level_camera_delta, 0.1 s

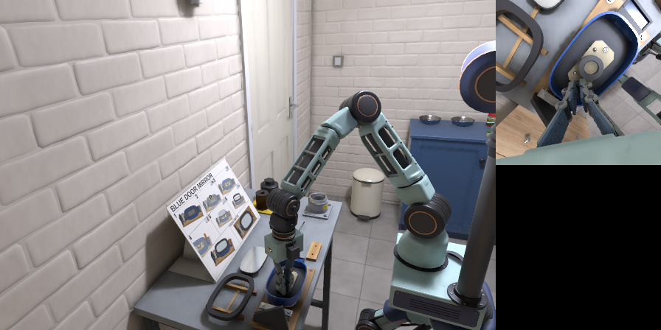R 66 732 777, 0 100 0, 84 0 53, 8. Base. Camera 1601, -2 40 92, 100 6 0

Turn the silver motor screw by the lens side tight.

R496500499500552500498
